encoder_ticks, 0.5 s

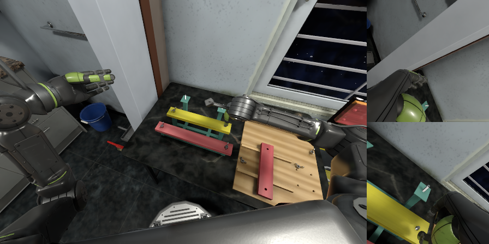R joints 52 56 -65 122 31 -94 88, 457 -266 165, 1 -1 -100, 87 -50 1, 14, tips 15 27 124, 15 67 126, 6 44 74, -10 40 66, -21 39 60. L joints 30 18 9 133 51 -92 101, 475 154 433, 36 -93 -11, -84 -37 40, 96, tips 15 12 123, 21 -106 124, 4 -106 125, -13 -107 122, -28 -104 102. Torso joints 451. Base. Head -8 52. Camera 97 -11 663, 61 -9 -79, -14 -99 0
2638,2685,1304,3440,2395,984,3053,14,15,27,124,15,67,126,6,44,74,-10,40,66,-21,39,60,2390,2249,2149,3560,2623,1003,3201,96,15,12,123,21,-106,124,4,-106,125,-13,-107,122,-28,-104,102,451,0,0,2048,1956,2640

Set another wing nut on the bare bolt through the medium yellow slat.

2627,2687,1272,3422,2372,1023,3065,14,14,26,124,15,67,126,6,44,74,-10,40,66,-22,39,59,2390,2249,2149,3560,2622,1003,3201,96,15,12,123,21,-106,124,4,-106,125,-13,-107,122,-28,-104,102,451,0,0,2048,1956,2640
